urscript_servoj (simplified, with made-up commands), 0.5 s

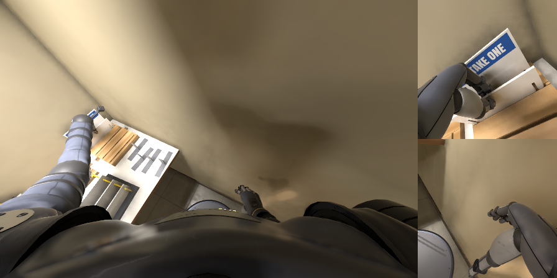R joints -57 12 -15 132 -12 -39 21, 174 -142 899, -6 11 -99, 100 8 -5, 96, tips 15 -12 123, 21 106 124, 4 106 125, -13 107 122, -28 104 102. L joints 32 34 0 39 -7 -46 55, 569 657 905, 6 10 -99, -44 -89 -12, 0, tips 15 -38 124, 23 -52 125, 6 -52 124, -10 -40 60, -21 -39 54. Torso joints 890. Base. Camera 117 -1 1584, 50 -1 -87, -2 -100 0
right: servoj([-1.0020, 0.2133, -0.2620, 2.3032, -0.2087, -0.6885, 0.3711])
right: rq_move(0)
right: set_thumb([0.015, -0.012, 0.123])
right: set_index([0.021, 0.106, 0.124])
right: set_middle([0.004, 0.106, 0.125])
right: set_ring([-0.013, 0.107, 0.122])
right: set_little([-0.028, 0.104, 0.102])
left: servoj([0.5671, 0.5881, 0.0063, 0.6720, -0.1177, -0.8001, 0.9527])
left: rq_move(255)
left: set_thumb([0.015, -0.038, 0.124])
left: set_index([0.023, -0.052, 0.125])
left: set_middle([0.006, -0.052, 0.124])
left: set_ring([-0.010, -0.040, 0.060])
left: set_little([-0.021, -0.039, 0.054])
set_torso([0.890])
set_base([0.000, 0.000, 0.0000])

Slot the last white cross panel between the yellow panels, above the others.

right: servoj([-1.0010, 0.2143, -0.2613, 2.3017, -0.2073, -0.6875, 0.3716])
left: servoj([0.1369, 0.6902, 0.1705, 1.3743, 0.0470, -1.1832, 0.9562])
left: set_thumb([0.016, -0.053, 0.118])
left: set_index([0.021, -0.044, 0.122])
left: set_middle([0.005, -0.046, 0.120])
left: set_ring([-0.010, -0.041, 0.057])
left: set_little([-0.021, -0.040, 0.052])
set_base([0.000, 0.000, -0.0004])
